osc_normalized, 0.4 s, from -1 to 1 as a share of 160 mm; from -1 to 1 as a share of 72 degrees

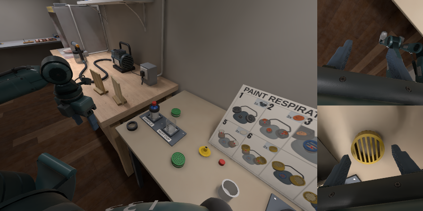R 345 -534 900, -2 -1 -100, -61 -79 2, 79. L 292 400 1017, 1 0 -100, 4 -100 0, 66. Base. Head 23 38. Camera 108 34 1352, 72 31 -62, 39 -92 0

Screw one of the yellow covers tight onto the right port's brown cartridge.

[0.016, 0.027, -0.162, 0.000, 0.000, 0.000, -0.37, 0.000, 0.000, 0.000, 0.000, 0.000, 0.000, -0.20, 0.000, 0.000, 0.000, 0.000, 0.000]
